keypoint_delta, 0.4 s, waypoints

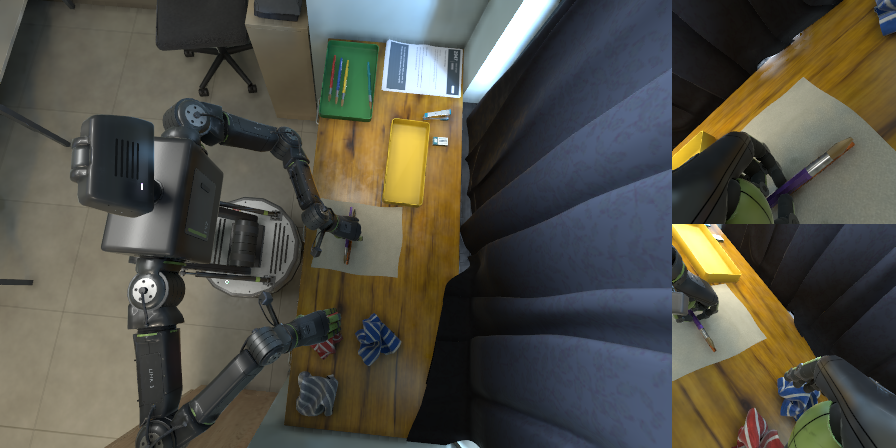R -62 971 -75, -1 100 0, 96 1 27, 96, tips 15 -12 123, 21 106 124, 4 106 125, -13 107 122, -28 104 102. L 39 1152 184, 1 100 1, -99 1 17, 1, tips 18 -34 106, 19 -57 107, 6 -44 65, -10 -42 58, -22 -41 52. Base. Camera 1922, 0 98 20, 100 0 0

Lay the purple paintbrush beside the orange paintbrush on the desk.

R500500501500499500500499499 L502508501504500497496500499t501497499i500502499m500500500r500500500l500500500 B501500500
